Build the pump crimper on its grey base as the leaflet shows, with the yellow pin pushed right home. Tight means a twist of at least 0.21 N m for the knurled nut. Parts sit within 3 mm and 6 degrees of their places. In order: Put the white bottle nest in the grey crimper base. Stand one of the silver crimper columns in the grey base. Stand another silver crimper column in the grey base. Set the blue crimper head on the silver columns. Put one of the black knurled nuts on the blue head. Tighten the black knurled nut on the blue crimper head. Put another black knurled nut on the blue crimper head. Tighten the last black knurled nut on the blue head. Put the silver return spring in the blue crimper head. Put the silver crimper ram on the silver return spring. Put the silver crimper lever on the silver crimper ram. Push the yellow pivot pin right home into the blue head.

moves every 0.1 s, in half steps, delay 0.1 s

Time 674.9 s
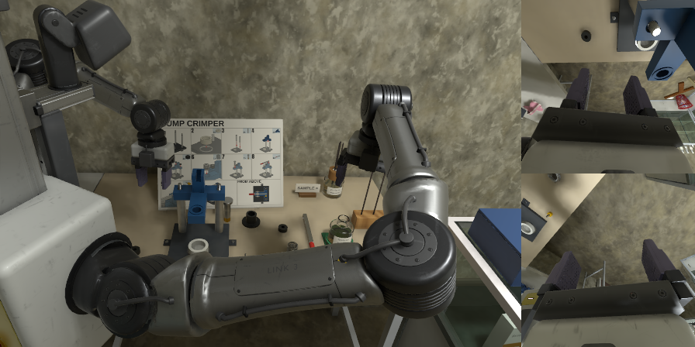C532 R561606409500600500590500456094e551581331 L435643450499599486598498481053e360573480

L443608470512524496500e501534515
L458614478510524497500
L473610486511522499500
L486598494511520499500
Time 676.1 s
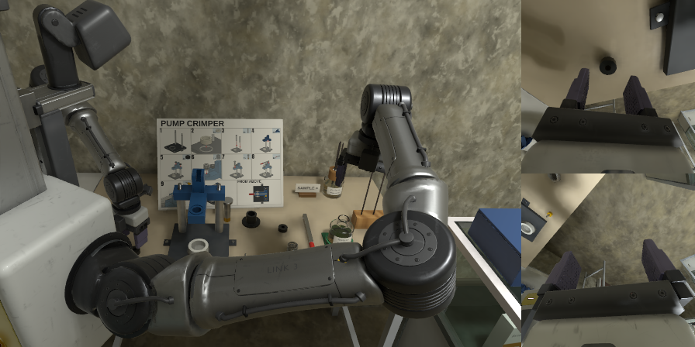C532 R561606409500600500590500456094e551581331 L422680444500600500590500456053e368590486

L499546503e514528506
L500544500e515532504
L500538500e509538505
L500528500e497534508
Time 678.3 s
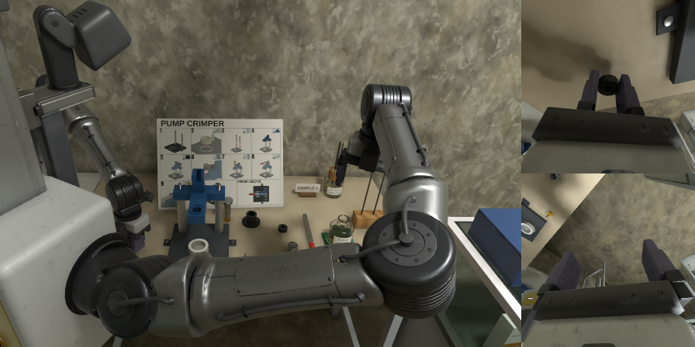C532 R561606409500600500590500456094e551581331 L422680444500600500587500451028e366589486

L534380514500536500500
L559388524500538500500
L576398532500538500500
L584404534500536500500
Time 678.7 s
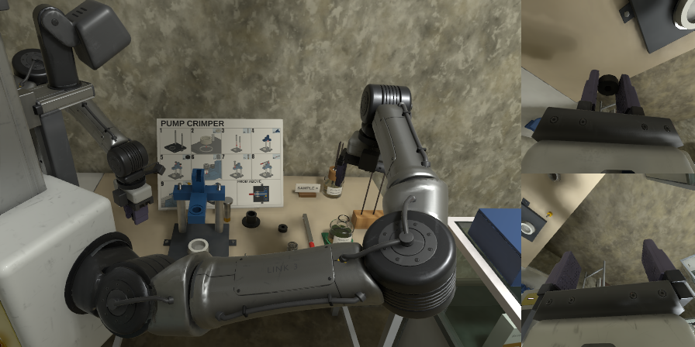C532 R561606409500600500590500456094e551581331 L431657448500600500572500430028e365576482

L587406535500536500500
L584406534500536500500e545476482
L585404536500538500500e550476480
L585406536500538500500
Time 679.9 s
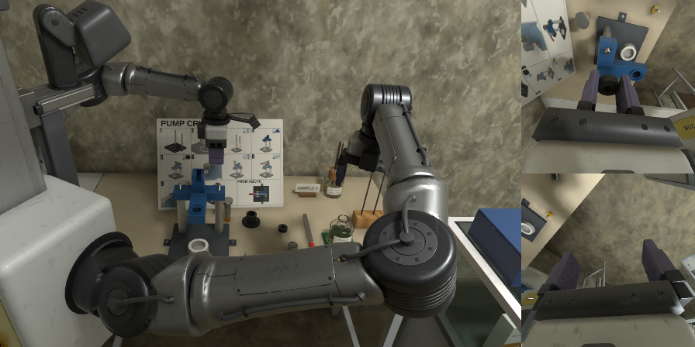C532 R561606409500600500590500456094e551581331 L479632468500600500506500400028e398581474

L500558500
L500528500
hold
hold
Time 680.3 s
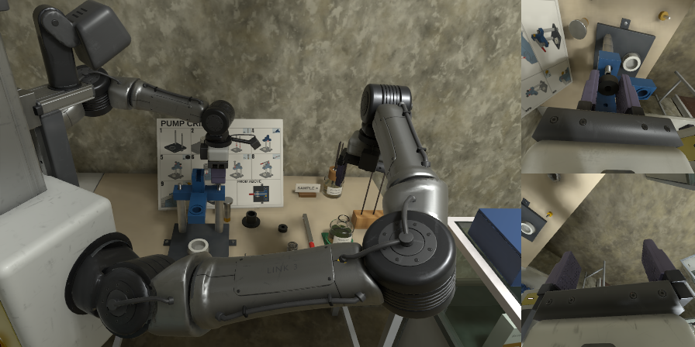C532 R561606409500600500590500456094e551581331 L480642468500600500506500400028e399585476

hold
L500506500
L500514500
L500518500
L500516500
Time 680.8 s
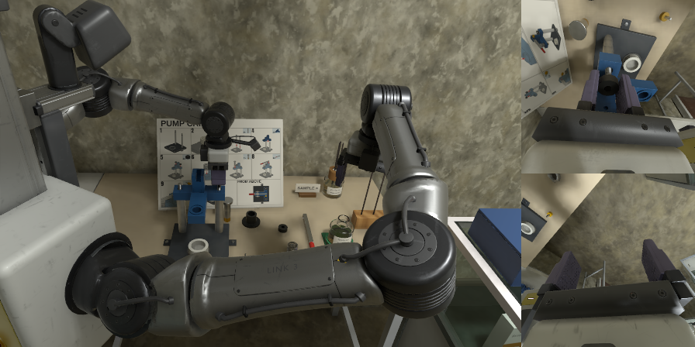C532 R561606409500600500590500456094e551581331 L480644468500600500507500400028e399586476

L500514500
L500514500
L500514500
L500514500
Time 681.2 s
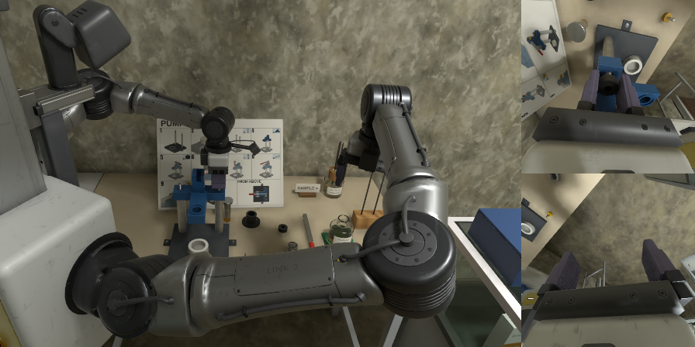C532 R561606409500600500590500456094e551581331 L480647468500600500507500400028e399588476

hold
hold
hold
L500502500500544500500e501506502
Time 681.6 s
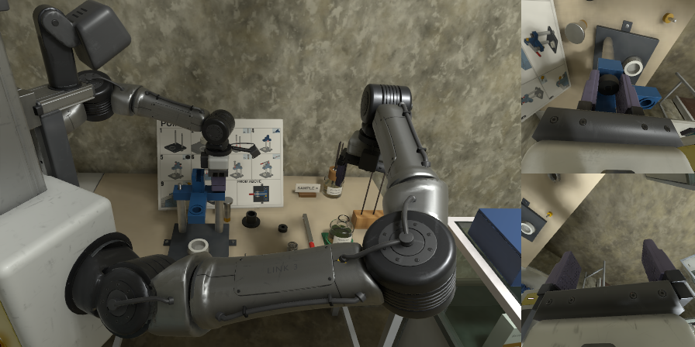C532 R561606409500600500590500456094e551581331 L480648468500600500507500400028e399588476

L503502501500588500500
L503502501500608500500e503520505
L502502499500610500500
L502502499500612500500e498516505
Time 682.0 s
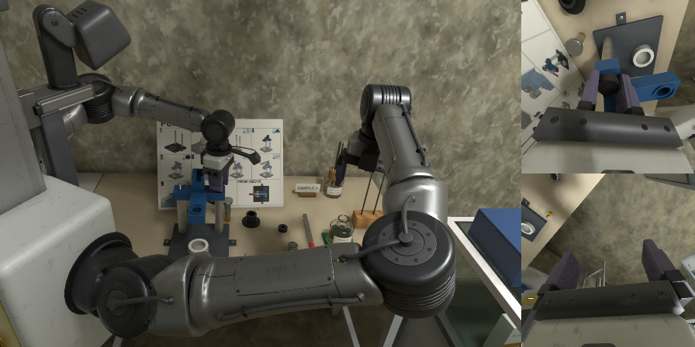C532 R561606409500600500590500456094e551581331 L480648468500600500451500413028e399592478

L502502499500612500500
L502502499500610500500
L502502499500610500500e497514504
L501502497500610500500
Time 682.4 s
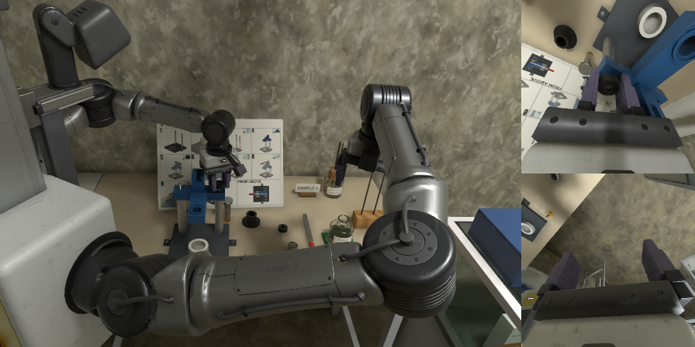C532 R561606409500600500590500456094e551581331 L480648469500600500404500473028e399595478

L501502497498612501500
L499502498498612501500e497514504
L499502498500610500500
L499502498500610500500
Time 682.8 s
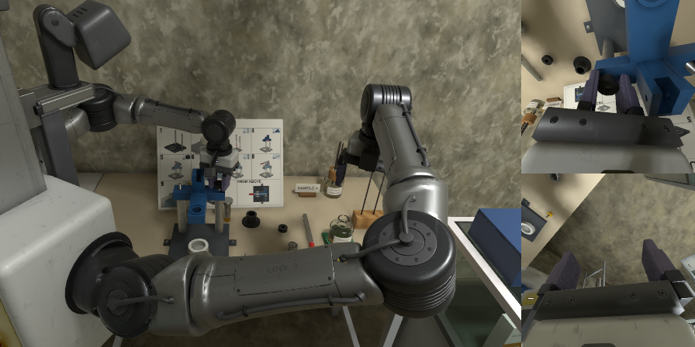C532 R561606409500600500590500456094e551581331 L480648469500600500413500549028e399598479

L499502498500610500500e499512503
L499502498500610500500
L497502499498604501510
L497502499498568501506e498502501
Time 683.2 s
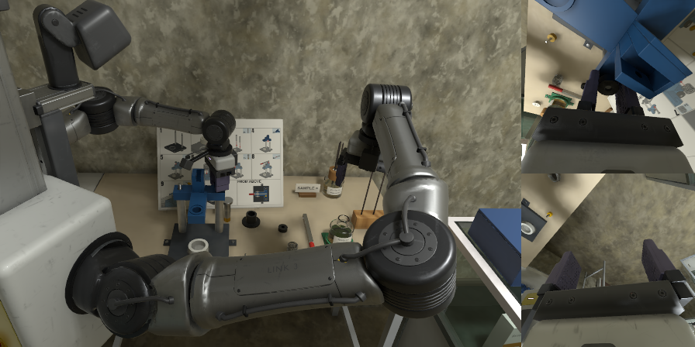C532 R561606409500600500590500456094e551581331 L480648468500600500473500596028e399601480

L497502499500526500500
hold
L500498500500492500500
L503498501500454500500
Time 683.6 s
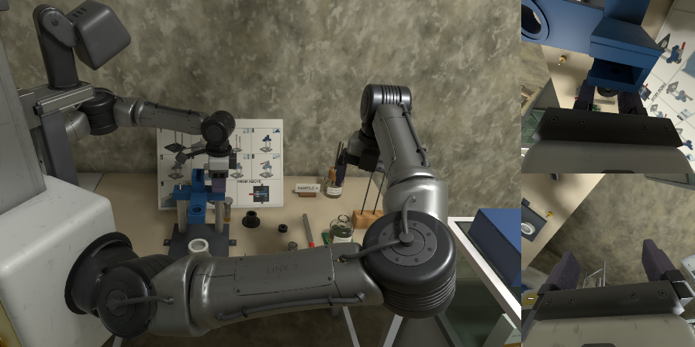C532 R561606409500600500590500456094e551581331 L480649468500600500493500600034e399600480

L500498500500412500500
L500500500500390500500
L500500500500386500500e501486497
L500500500500384500500
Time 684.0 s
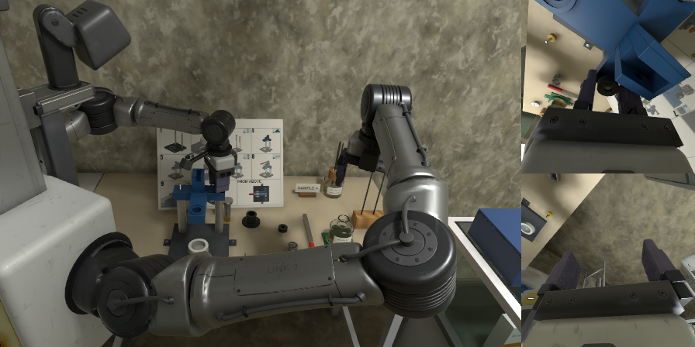C532 R561606409500600500590500456094e551581331 L480648468500600500437500578034e399599479

L500500500500384500500e498480496
L500500500500384500500
L500500500500384500500
L500500500500386500500e503488496
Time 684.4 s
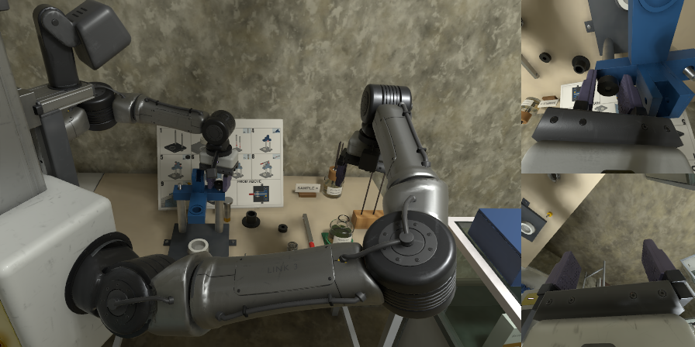C532 R561606409500600500590500456094e551581331 L480648468500600500400500506034e399596479

L500500500500384500500
L500498500500384500500e502480495
L500500500500384500500
L500500500500386500500e501478493
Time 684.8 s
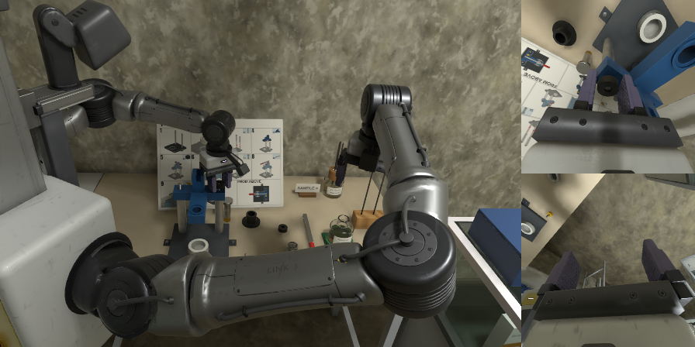C532 R561606409500600500590500456094e551581331 L480648468500600500428500431034e399592478

L500502500500386500500
L500500500500384500500e503478492
L500498500500384500500
L500498500500384500500e503478492
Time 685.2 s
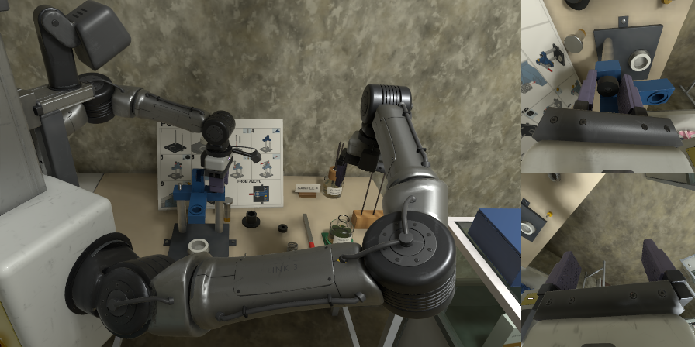C532 R561606409500600500590500456094e551581331 L480648468500600500501500400034e400588476

L500500500500384500500
L500500500500386500500e504476489
L500500500500386500500
L500500500500384500500e505472487
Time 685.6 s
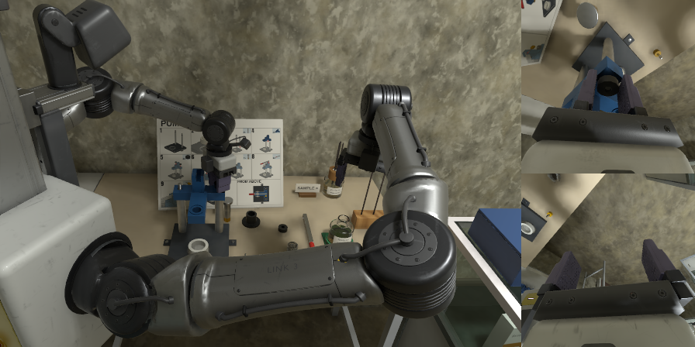C532 R561606409500600500590500456094e551581331 L480648468500600500574500432034e401584474

L500500500500384500500
L500498500500386500500e505472484
L500500500500386500500
L500500500500384500500e506470481
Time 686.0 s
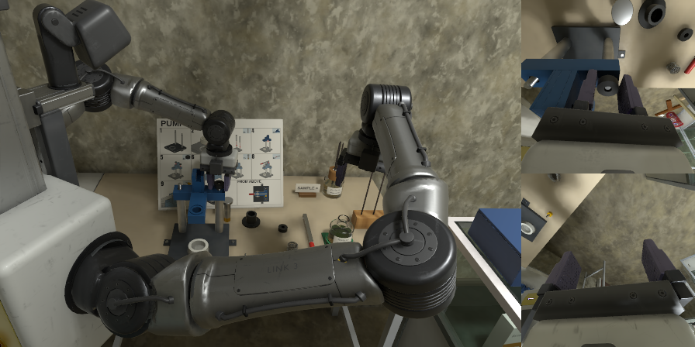C532 R561606409500600500590500456094e551581331 L480648468500600500600500508034e402578471

L500500500500384500500
L500500500500384500500
L500500500500392500500e509472478
L500500500500430500500
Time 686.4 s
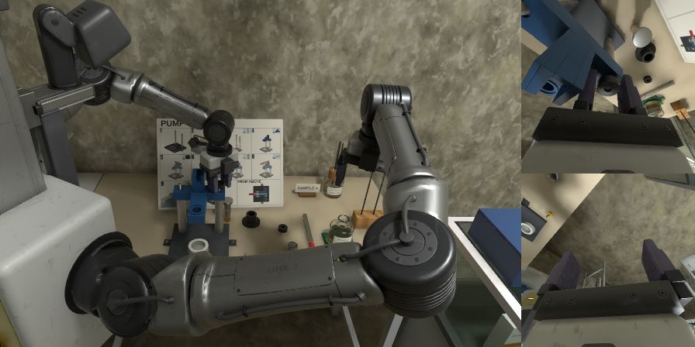C532 R561606409500600500590500456094e551581331 L480648468500600499562501579034e404573467

hold
L500500500
L500498500502500499466
hold
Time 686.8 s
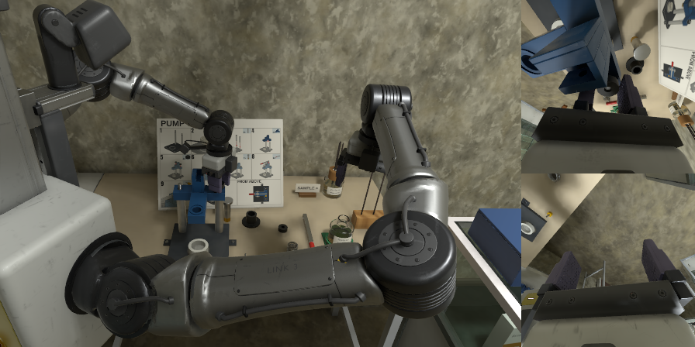C532 R561606409500600500590500456094e551581331 L480648468500600500544500590034e404571466

hold
hold
hold
hold
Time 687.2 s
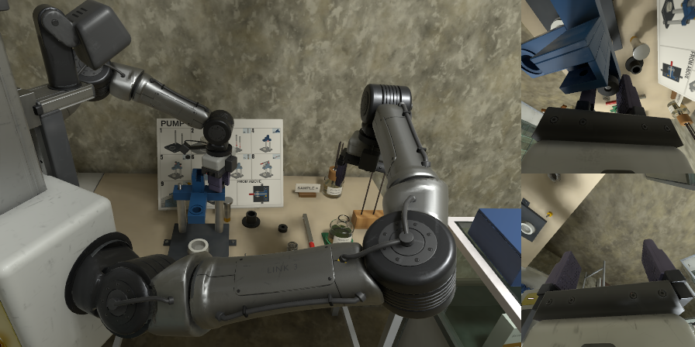C532 R561606409500600500590500456094e551581331 L480648468500600500544500590028e404571466

hold
hold
L500500500498546501500
L500502500498592501500
L500502500500614500500e489530523
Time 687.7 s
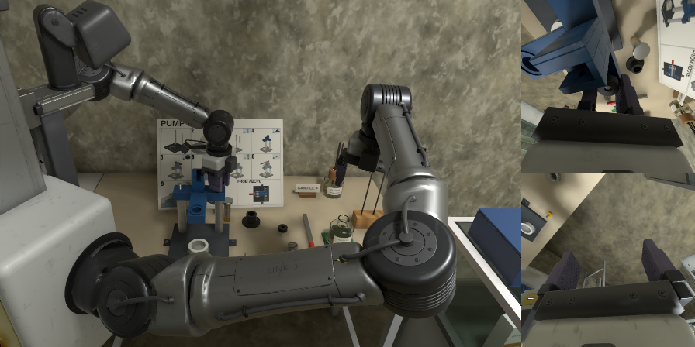C532 R561606409500600500590500456094e551581331 L480648468500600500561500579027e403574468

L500502500500616500500
L500502500500616500500e491526518
L500502500500616500500
L500502500500616500500e494524514
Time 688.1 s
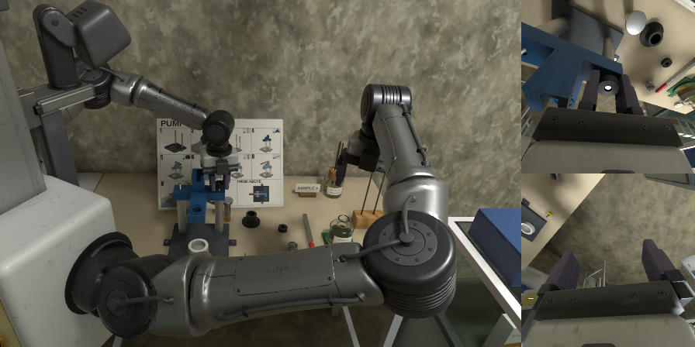C532 R561606409500600500590500456094e551581331 L480648468500600500600500509027e401580472

L500502500500614500500
L500502500500614500500
L500502500500616500500e495528513
L500502500500616500500
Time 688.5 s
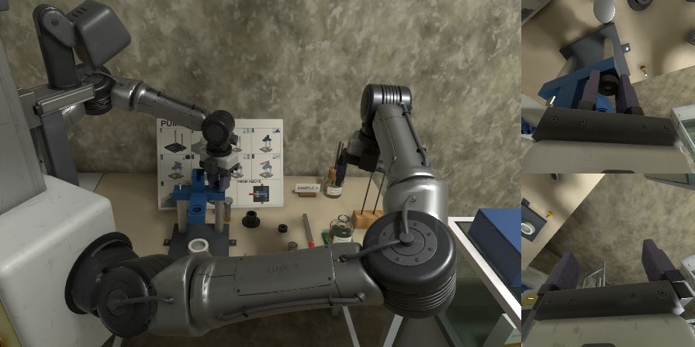C532 R561606409500600500590500456094e551581331 L480648468500600500574500433027e400585475

L500502500500616500500e497520508
L500502500500614500500
L500502500500614500500
L500502500500616500500e499520507
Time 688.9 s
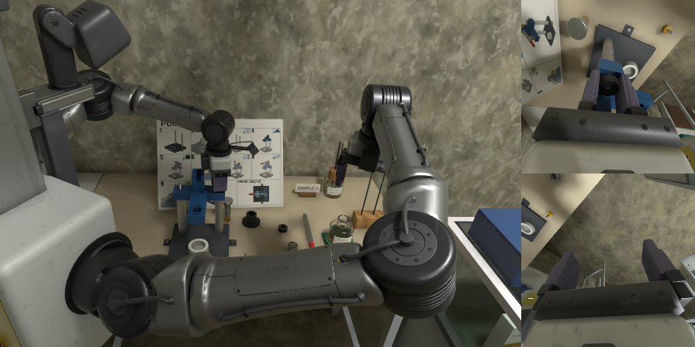C532 R561606409500600500590500456094e551581331 L480648468500600500502500400027e399590477

L500502500500616500500
L500502500500616500500e500516504
L500502500500616500500
L500502500500616500500
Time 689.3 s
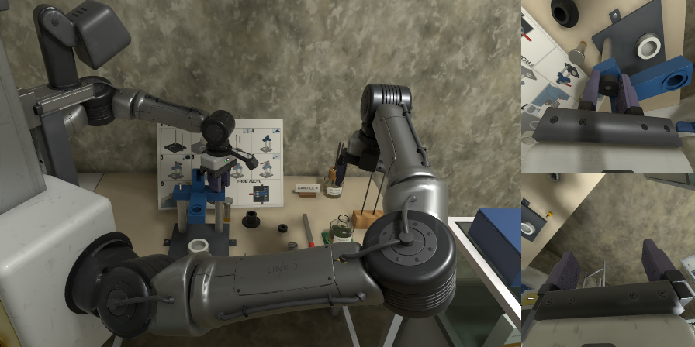C532 R561606409500600500590500456094e551581331 L480648468500600500428500431027e399594478

L500502500500616500500e502514504
L500502500500616500500
L500502500500616500500
L500502500500614500500e499514503
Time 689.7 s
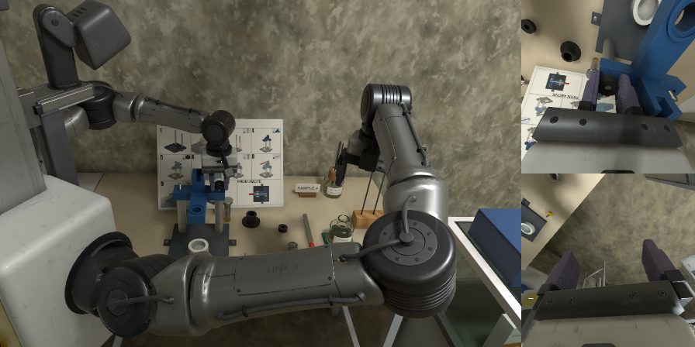C532 R561606409500600500590500456094e551581331 L480648468500600500400500506027e399597479

L500502500500616500500
L500502500500616500500
L500502500500616500500e501510502
L500502500500614500500
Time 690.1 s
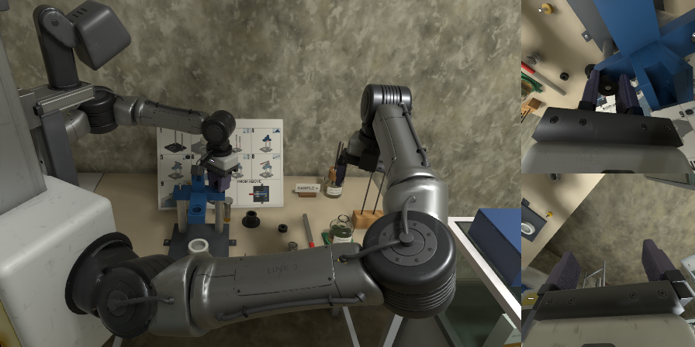C532 R561606409500600500590500456094e551581331 L480648468500600500437500577027e399600479

L500502500500608500510
L500502500500570500507
L500502500500528500500
hold
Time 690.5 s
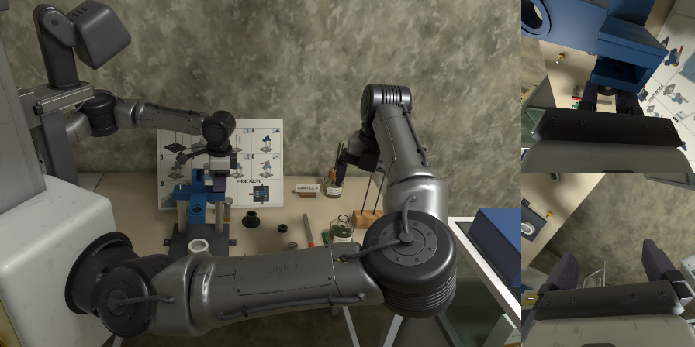C532 R561606409500600500590500456094e551581331 L480648468500600500493500600028e399602480

L500500500
hold
L500498500500492500500
L500500500500454500500e499488498
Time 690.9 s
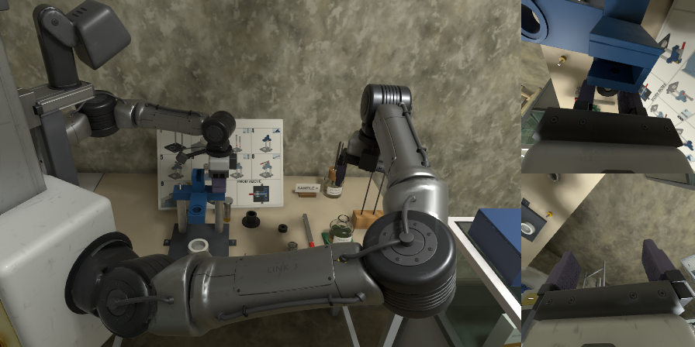C532 R561606409500600500590500456094e551581331 L480649468500600500493500600034e399602480

L500500500500412500500
L500500500500390500500
L500498500500386500500e499488498
L500500500500384500500
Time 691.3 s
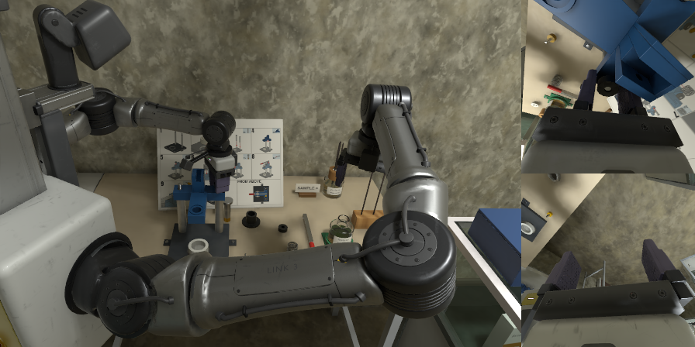C532 R561606409500600500590500456094e551581331 L480649468500600500437500578034e399599479

L500500500500384500500e503484496
L500502500500384500500
L500498500500384500500e498480496
L500500500500384500500
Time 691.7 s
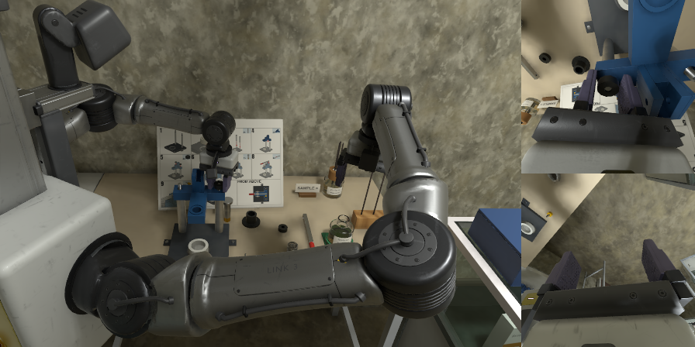C532 R561606409500600500590500456094e551581331 L480649468500600500400500506034e399596479

L500500500500386500500
L500500500501386502500e502484495
L500500500501384502500
L500498500500384500500e502482495
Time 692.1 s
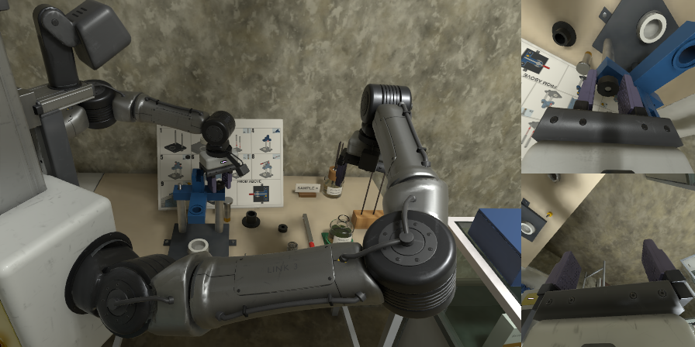C532 R561606409500600500590500456094e551581331 L480649468500600500427500431034e399593478

L500500500500384500500
L500498500500384500500e501478493
L500502500500384500500
L500500500500386500500e503478492
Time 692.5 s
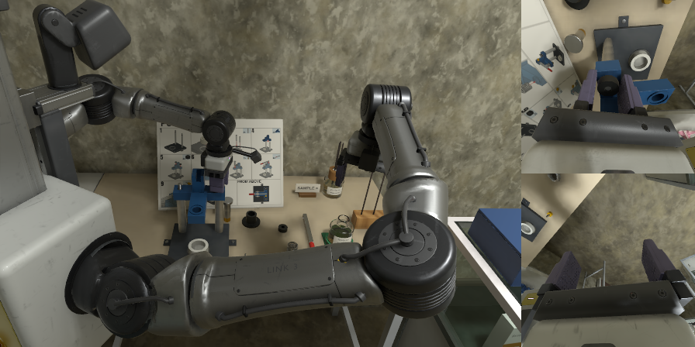C532 R561606409500600500590500456094e551581331 L480649468500600500501500400034e400589477

L500500500500386500500
L500498500500386500500e504474489
L500500500500384500500
L500500500500384500500e505472487
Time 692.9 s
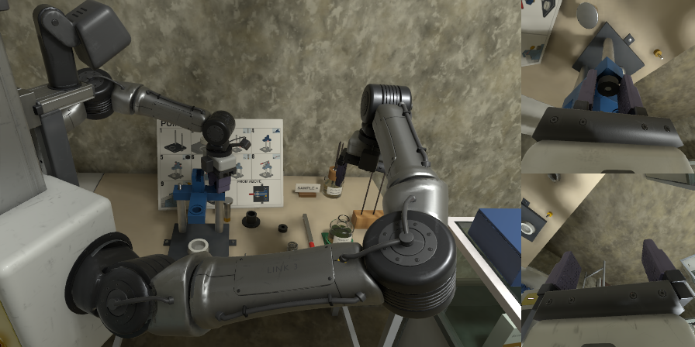C532 R561606409500600500590500456094e551581331 L480649468500600500574500432034e400584475

L500500500500384500500
L500500500500384500500
L500500500500384500500e505472484
L500500500500386500500
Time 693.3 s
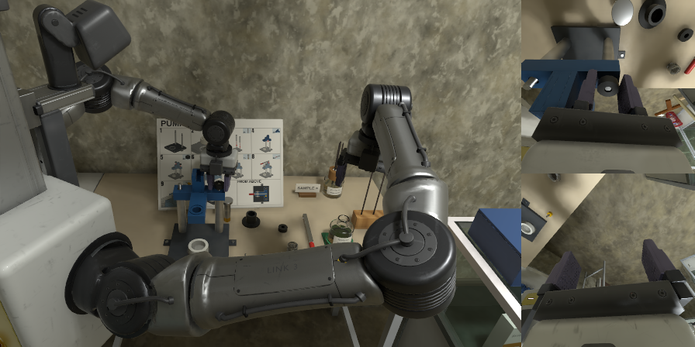C532 R561606409500600500590500456094e551581331 L480649468500600500600500509034e402579472

L500498500500386500500
L500500500500384500500e510470479
L500500500500392500500
L500500500500432500500
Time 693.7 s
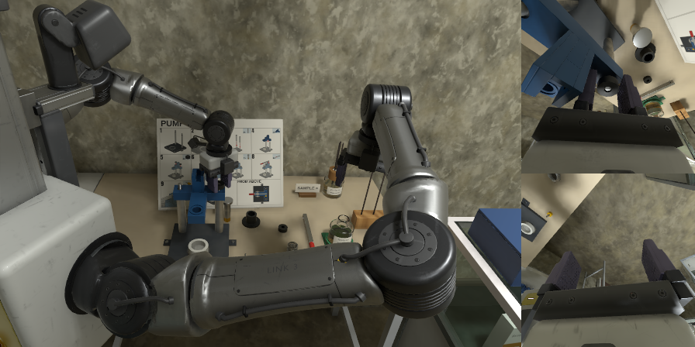C532 R561606409500600500590500456094e551580331 L480649468500600500562500579034e403573468

L500500500500472500500
hold
L500500500500500500466
L500500500
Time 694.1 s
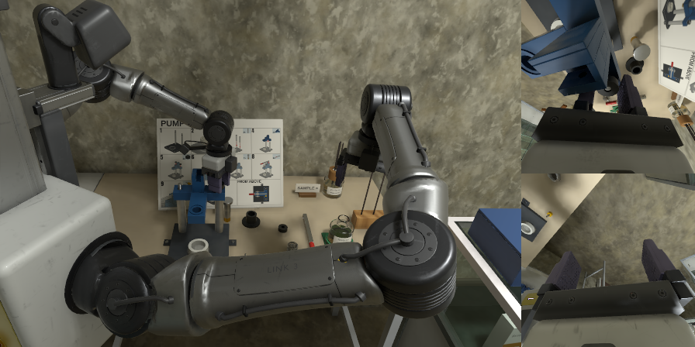C532 R561606409500600500590500456094e551581331 L480649468500600500543500590034e404573467

hold
hold
hold
hold
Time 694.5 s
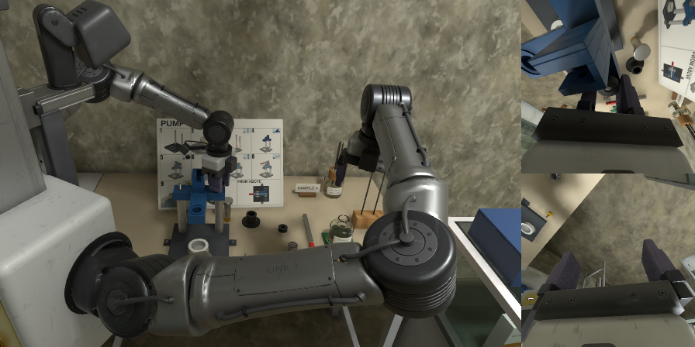C532 R561606409500600500590500456094e551581331 L480649468500600500544500590028e404573467

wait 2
L500500500500546500500
L500500500500592500500e492520515
L500500500500614500500
L500500500500614500500
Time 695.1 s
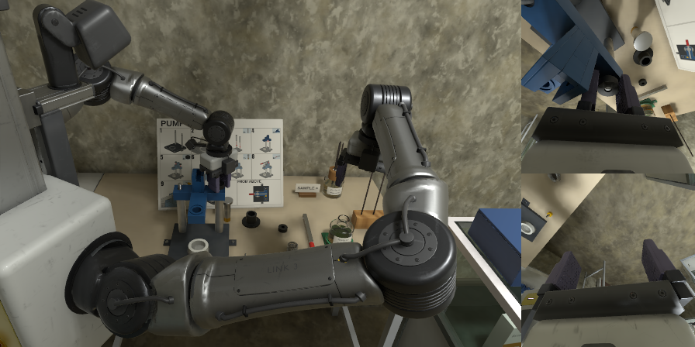C532 R561606409500600500590500456094e551581331 L480649468500600500582500557028e402576470

L500500500500616500500e491528518
L500500500500616500500
L500500500500616500500e494524514
L500500500500614500500
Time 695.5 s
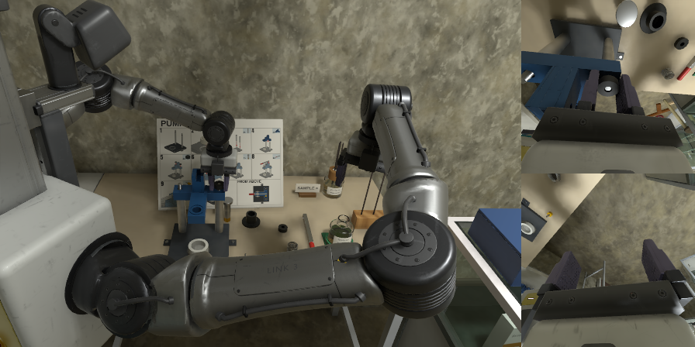C532 R561606409500600500590500456094e551581331 L480649468500600500598500478028e401582473

L500500500500616500500e495522512
L500500500500616500500
L500500500500614500500e495522509
L500500500500614500500
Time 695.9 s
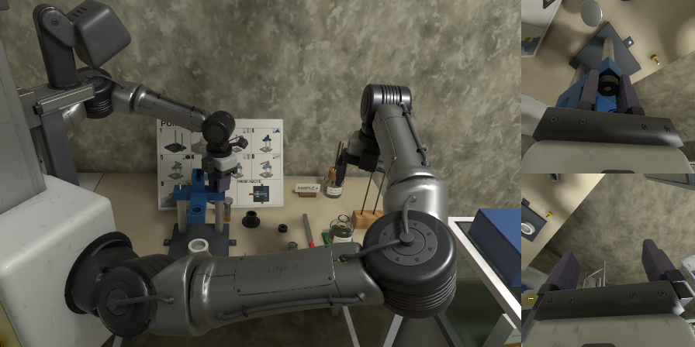C532 R561606409500600500590500456094e551581331 L480649468500600500551500414028e400587476

L500500500500616500500e497520508
L500500500500616500500
L500500500498616501500e498516505
L500500500498616501500
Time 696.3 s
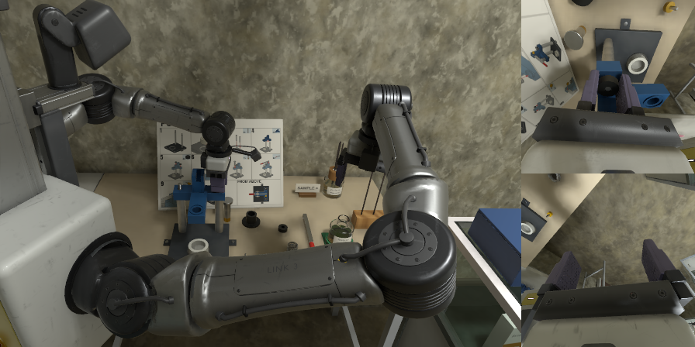C532 R561606409500600500590500456094e551581331 L480649468500600500471500404028e399591477

L500500500500614500500
L500500500500614500500e498516505
L500500500500616500500
L500500500500616500500e497512504
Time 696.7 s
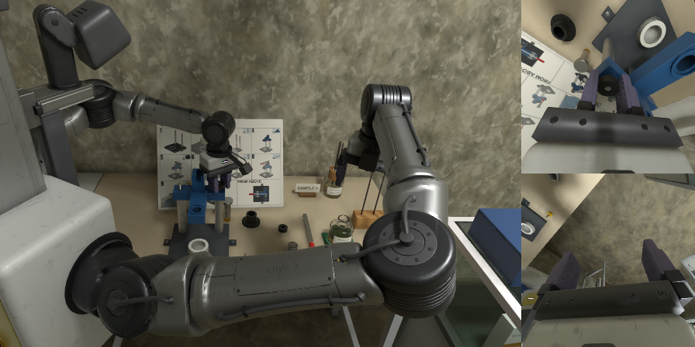C532 R561606409500600500590500456094e551580331 L480649468500600500410500456028e399595478

L500500500500616500500
L500500500500616500500
L500500500500616500500e499512503
L500500500500614500500
